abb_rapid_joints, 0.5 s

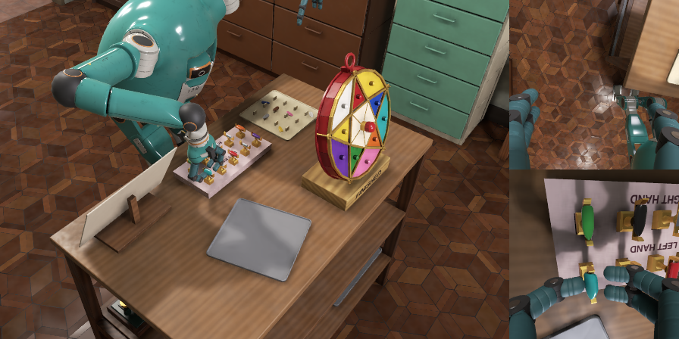R joints 103 110 -82 118 -69 69 127, 420 -368 52, 3 21 -98, 14 97 21, 19, tips 0 -18 130, 12 18 131, -12 18 131. L joints 114 115 -60 122 -62 103 -51, 362 379 211, 1 0 -100, 0 -100 0, 126, tips 0 75 145, 12 -74 147, -12 -74 147. Torso joints 364. Base. Camera 1063 -1255 1090, -35 64 -68, 87 50 2
T_ROB_R: MoveAbsJ [103.0,110.4,-81.6,118.4,-68.9,68.5,126.7], vmax, fine, tool0;
T_ROB_R: g_MoveTo 19.2;
T_ROB_R: Set_thumb [0.0,-18.4,129.8];
T_ROB_R: Set_index [11.5,18.0,131.1];
T_ROB_R: Set_middle [-11.5,17.8,130.6];
T_ROB_L: MoveAbsJ [114.1,114.6,-59.9,121.7,-62.2,102.8,-50.6], vmax, fine, tool0;
T_ROB_L: g_MoveTo 126.1;
T_ROB_L: Set_thumb [0.0,75.1,145.4];
T_ROB_L: Set_index [11.5,-74.1,146.5];
T_ROB_L: Set_middle [-11.5,-74.1,146.5];
Set_torso [363.8];
Set_base [0.0,0.0,0.0];

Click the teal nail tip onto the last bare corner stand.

T_ROB_R: MoveAbsJ [103.3,110.6,-81.1,118.3,-68.6,69.3,126.7], vmax, fine, tool0;
T_ROB_R: g_MoveTo 19.4;
T_ROB_R: Set_thumb [0.0,-18.1,129.8];
T_ROB_R: Set_index [11.5,17.9,131.0];
T_ROB_R: Set_middle [-11.5,17.9,130.5];
